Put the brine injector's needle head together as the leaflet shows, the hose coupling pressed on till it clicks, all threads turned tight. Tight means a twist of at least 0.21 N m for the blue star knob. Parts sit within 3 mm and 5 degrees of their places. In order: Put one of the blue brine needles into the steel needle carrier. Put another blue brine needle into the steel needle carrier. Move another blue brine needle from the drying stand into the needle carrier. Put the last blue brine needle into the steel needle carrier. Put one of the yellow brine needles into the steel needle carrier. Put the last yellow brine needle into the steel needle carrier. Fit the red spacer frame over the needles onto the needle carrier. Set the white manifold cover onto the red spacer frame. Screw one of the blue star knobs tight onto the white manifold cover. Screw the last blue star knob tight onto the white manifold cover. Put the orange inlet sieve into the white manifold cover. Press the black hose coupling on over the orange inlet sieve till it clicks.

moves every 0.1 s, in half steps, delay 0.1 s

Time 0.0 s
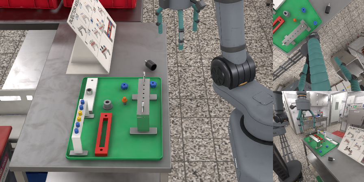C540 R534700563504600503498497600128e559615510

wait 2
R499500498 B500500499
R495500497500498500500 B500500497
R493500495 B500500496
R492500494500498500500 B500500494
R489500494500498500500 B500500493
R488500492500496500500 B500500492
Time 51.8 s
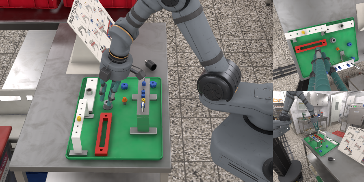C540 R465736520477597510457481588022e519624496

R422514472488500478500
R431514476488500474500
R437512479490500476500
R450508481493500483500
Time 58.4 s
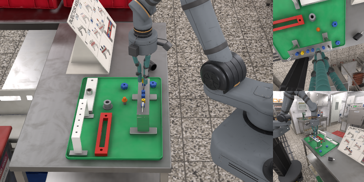C540 R502740551500600500454500589013e532625521

R502538500
R500512500
hold
hold
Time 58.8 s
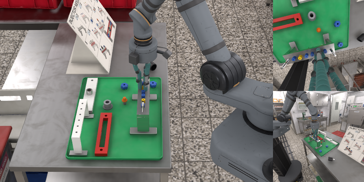C540 R502745551500600500454500589013e530627523

R500500500500498500510
R500500500500500500505
hold
hold
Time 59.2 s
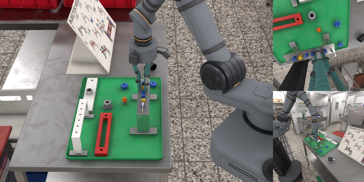C540 R502745551500600500454500589018e530627523

hold
R500500500
hold
hold
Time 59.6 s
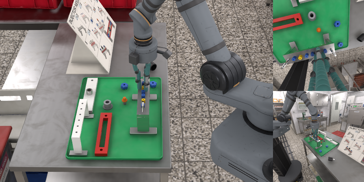C540 R502745551500600500454500589018e530627523

R497470495
R490444490502500502540
R465452468511500516540
R439482443518500525540
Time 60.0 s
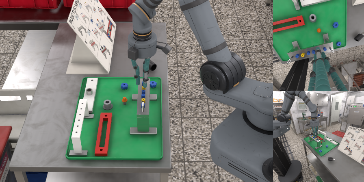C540 R499737548495600503454495589025e533622516

R431508431515500521540
R434524436504500511540
R451524455499500504535
R466518472498498502500
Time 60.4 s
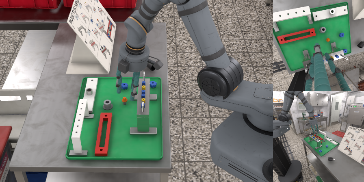C540 R486740535485598510456485588060e528622506

R472514473
R470518464498500502500
R453530453498500502500
R441542441496500501500
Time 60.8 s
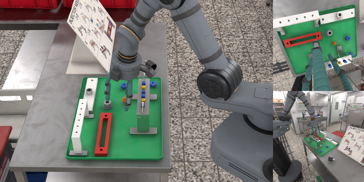C540 R478745528484598508455486588077e521625503

R439554439495500495500
R449560445492500488500
R466558462489500480500
R483548481490500478500
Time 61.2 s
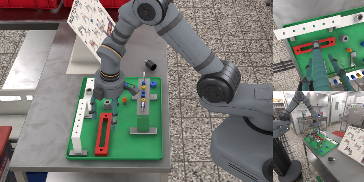C540 R468757516494600503454495589077e506636501

R495528495494500487500
R500508498
hold
hold
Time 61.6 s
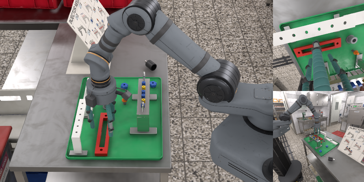C540 R467761515500600500454500589077e502641501

R500516502
R500532502
R500542502
R500542500500498500500
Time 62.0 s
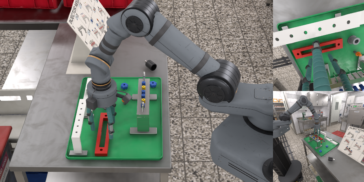C540 R467766515500600500454500589077e500645503

R500528500
R500510500
hold
R500498500500500500476
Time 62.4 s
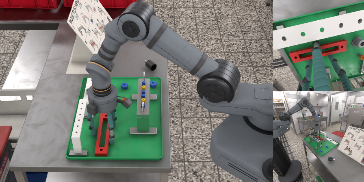C540 R467770515500600500454500589077e498647503

hold
hold
hold
hold
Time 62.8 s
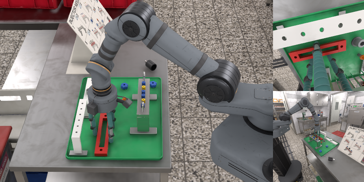C540 R467770515500600500454500589064e498647503

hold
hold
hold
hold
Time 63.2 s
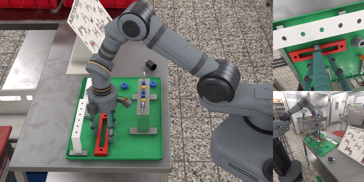C540 R467770515500600500453500589063e498647503

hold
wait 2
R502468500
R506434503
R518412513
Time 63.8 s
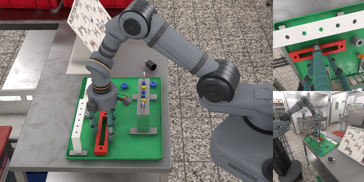C540 R467763516500600500454500589063e502642502

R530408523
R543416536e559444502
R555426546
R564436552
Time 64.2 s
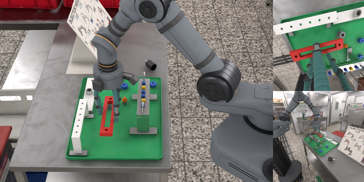C540 R476745523499600500453500589064e514630503

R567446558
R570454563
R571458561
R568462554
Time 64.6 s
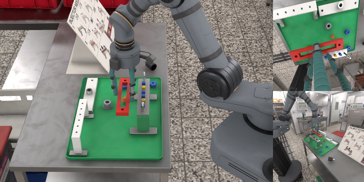C540 R491734535499600500453500588063e528623508

R557468546
R532482528
hold
R500500500
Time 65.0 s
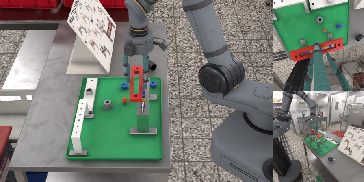C540 R498730542499600499453500588063e534620511

R500500498
R504500499502500500500
R522502500506500499500
R539504499509502497500
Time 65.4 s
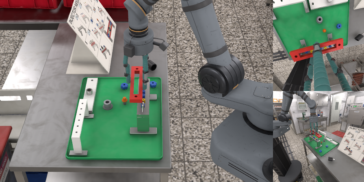C540 R499730542499600502452498587062e535620509

R539512499507506495500
R529522499
R518524499501508496500
hold
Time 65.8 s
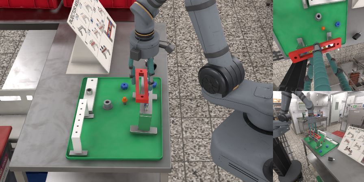C540 R503732542498600505450494586062e536618508

hold
hold
hold
hold
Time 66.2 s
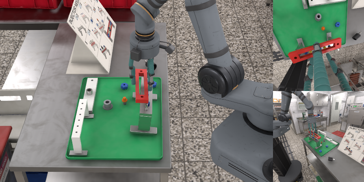C540 R503732542498600506450494586062e537618508

hold
R514506498
R513498498
R513490498
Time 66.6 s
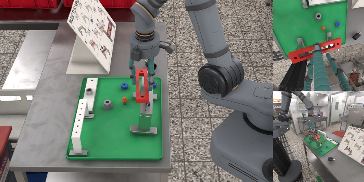C540 R503732542499600506451494587062e537618507

R511484498
R509488497
R506494499498504498490
R506500499
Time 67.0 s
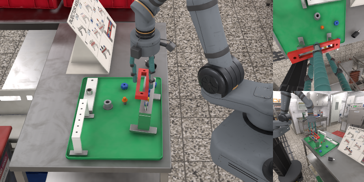C540 R504729542500600506452494587060e538618506

hold
hold
hold
R506500499
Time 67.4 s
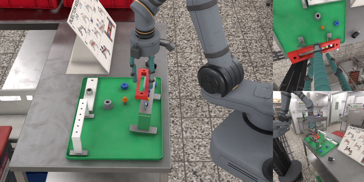C540 R504729542500600506452495587060e538618506

hold
hold
hold
hold
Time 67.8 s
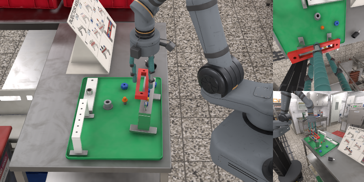C540 R504729542500600506452495587060e538618506

hold
R506500499512500490500
R503504496525496484500
R499514496525498484500
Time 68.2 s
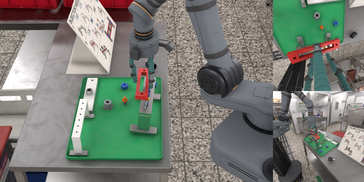C540 R503730542504599515448489585059e535618502

R503522496516500489500
R506516499507502493500
R512508500
hold
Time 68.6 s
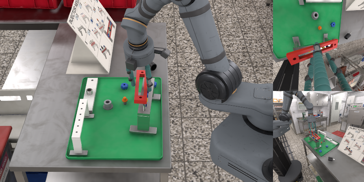C540 R502732541507597523445485582059e531619499

hold
R512498500
R512490500
R512482500
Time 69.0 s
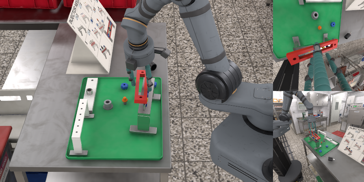C540 R502731541508597523445485582059e532619499

R510480500
R509488497
hold
hold
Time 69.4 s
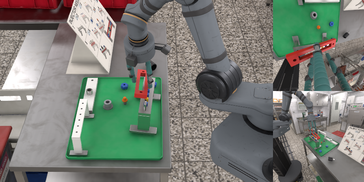C540 R503728541508597523446484582058e533618498

hold
R513506498
R515514496
R514520498
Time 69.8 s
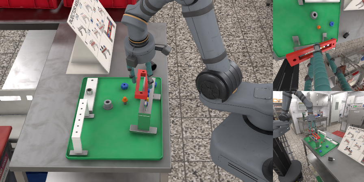C540 R503730541507597524445484582058e533618498

R513522498
R512516500
hold
R514506500499508496504
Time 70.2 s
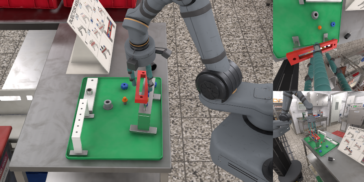C540 R503732541507597523445484582058e532618499

hold
hold
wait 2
R514498500
R514490500
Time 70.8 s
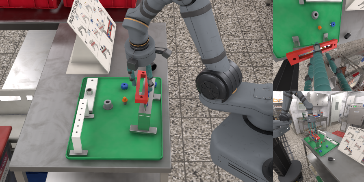C540 R503732541507597523445484582058e532618499

R514484500
R513482498
hold
hold
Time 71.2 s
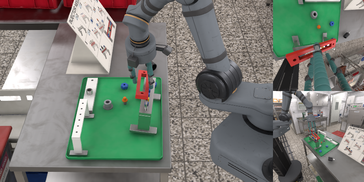C540 R504729541508597523446485582058e534617498

R507500497
hold
hold
hold
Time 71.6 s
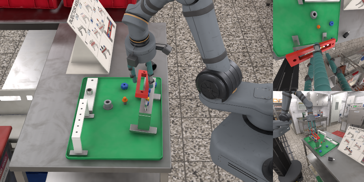C540 R503728541508597523445485582058e534617498

hold
R507508495
R505516495
R507520495
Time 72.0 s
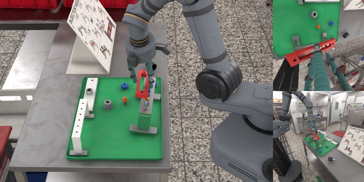C540 R503729541508597524445484582058e533618498

R509522495
hold
R513508498
R513506498
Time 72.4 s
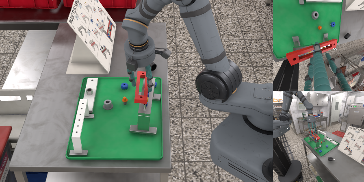C540 R503732541507597524445484582058e532618499

hold
hold
hold
hold
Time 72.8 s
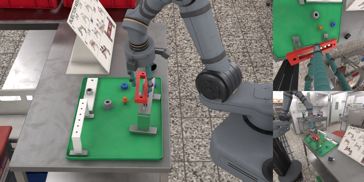C540 R502732541507597523445484582058e532619499

R514496498
R514488498
R510482500
R511482498
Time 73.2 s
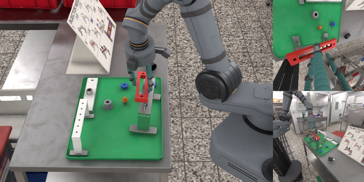C540 R503731541507597523445484582059e533618499

R509488495
R509496495
hold
hold
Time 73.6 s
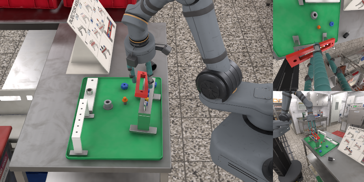C540 R503728541507597524445484582058e534617498

hold
hold
R512508500
R511516504
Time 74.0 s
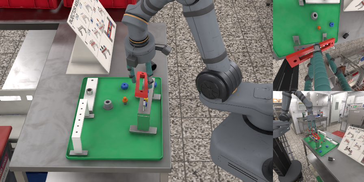C540 R503728541507597524445484582059e534618498

R513522506
R513524504
R512516500
hold
